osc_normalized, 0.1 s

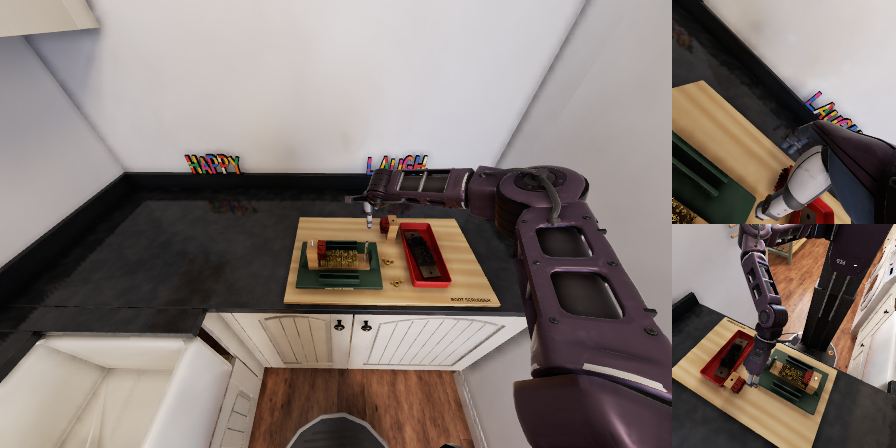R 639 -145 156, -1 -1 -100, 100 -9 0, 69, tips 12 -2 105, 20 80 106, 5 80 106, -8 34 55, -18 33 50. Camera 133 -8 621, 71 -5 -70, -7 -100 0

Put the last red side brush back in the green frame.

[0.052, -0.141, -0.022, 0.000, 0.000, 0.000, -0.71, 0.000, 0.000, 0.000, 0.000, 0.000, 0.000, 0.000, 0.000, 0.000, 0.000, 0.000, 0.000, 0.000, 0.000, 0.000]
